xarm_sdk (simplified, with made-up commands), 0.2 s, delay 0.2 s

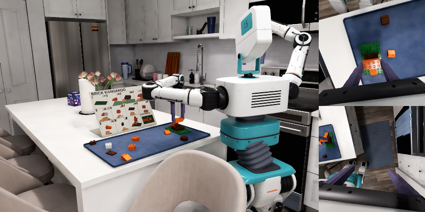R 355 -261 423, 0 0 -100, 0 -100 0, 128. L 455 218 81, 0 0 -100, -23 97 0, 62. Base. Camera -1009 858 527, 92 -32 -22, -34 -94 -2
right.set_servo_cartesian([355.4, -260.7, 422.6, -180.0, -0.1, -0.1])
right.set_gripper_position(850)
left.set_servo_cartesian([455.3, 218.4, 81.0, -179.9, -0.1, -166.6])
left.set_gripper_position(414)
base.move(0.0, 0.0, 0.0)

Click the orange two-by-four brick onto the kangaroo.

right.set_servo_cartesian([355.4, -260.8, 422.5, -180.0, 0.0, -0.1])
left.set_servo_cartesian([454.7, 218.6, 75.6, -180.0, -0.1, -166.5])
left.set_gripper_position(348)
